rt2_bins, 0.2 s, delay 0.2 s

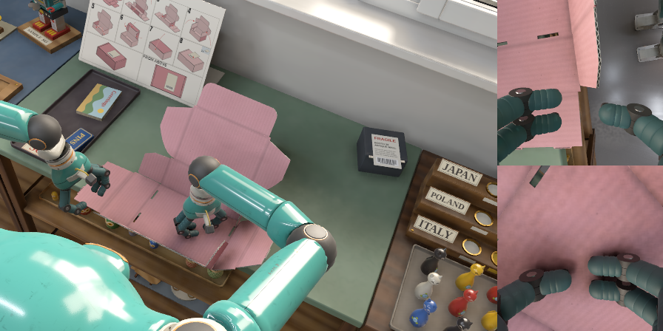R 468 -32 760, 0 1 -100, -71 70 0, 13, tips 0 -16 128, 12 14 129, -12 15 129. L 372 208 834, 12 -28 -95, -97 16 -17, 30, tips 0 24 130, 12 -23 131, -12 -23 130. Base. Camera -152 -328 1861, 61 20 -77, 44 -89 11

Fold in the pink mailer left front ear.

0 128 128 128 128 128 128 241 128 132 126 128 125 126 128 125 127 128 128 128 128 128 128 195 128 128 128 128 128 128 128 128 128 128 128 128
